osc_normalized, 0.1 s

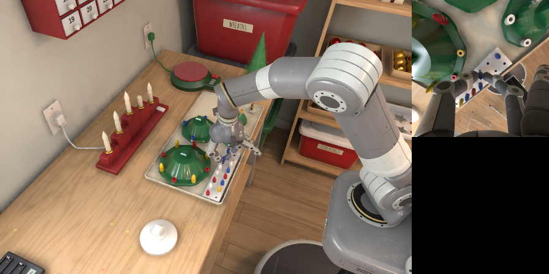R 527 -74 56, 0 0 -100, -74 -67 0, 7, tips 0 -16 176, 30 120 161, 0 15 178, -30 121 160. Camera 322 626 896, 26 -65 -72, -92 -40 3

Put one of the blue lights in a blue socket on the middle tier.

[0.000, 0.000, 0.000, 0.000, 0.000, 0.000, 1.00, 0.000, 0.000, 0.000, 0.000, -0.007, 0.006, 0.000, -0.006, 0.002, 0.000, -0.011, 0.009]
